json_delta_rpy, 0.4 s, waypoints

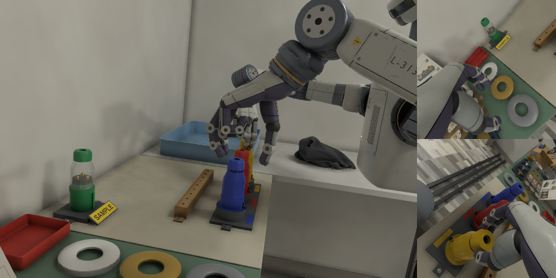R 447 -146 937, 1 0 -100, -24 97 0, 35, tips 15 21 124, 25 70 126, 7 71 125, -10 43 56, -22 42 50. L 415 386 1033, 0 0 -100, -97 26 0, 56, tips 15 -11 124, 24 -83 126, 6 -83 126, -10 -40 67, -21 -39 60. Camera 374 938 1171, 17 -96 -21, -98 -20 9

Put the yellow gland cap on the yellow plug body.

{"right": {"position": {"x": 0.1, "y": 1.8, "z": -0.1}, "rotation": {"roll": 0.4, "pitch": 0.4, "yaw": -45.4}, "grip": 0.21, "thumb": {"thumb_x": 2.9, "thumb_y": 19.9, "thumb_z": -4.8}, "index": {"index_x": -1.7, "index_y": -9.2, "index_z": -2.2}, "middle": {"middle_x": -0.4, "middle_y": -8.9, "middle_z": -2.7}, "ring": {"ring_x": -0.1, "ring_y": 0.2, "ring_z": 0.0}, "little": {"little_x": 0.3, "little_y": 0.0, "little_z": -0.1}}, "left": {"position": {"x": 0.4, "y": -0.3, "z": -0.2}, "thumb": {"thumb_x": 0.1, "thumb_y": 0.6, "thumb_z": -0.1}, "index": {"index_x": -0.3, "index_y": 0.0, "index_z": 0.0}, "middle": {"middle_x": 0.0, "middle_y": -0.1, "middle_z": 0.0}, "ring": {"ring_x": 0.1, "ring_y": -0.2, "ring_z": -0.6}, "little": {"little_x": -0.2, "little_y": -0.2, "little_z": -0.4}}}
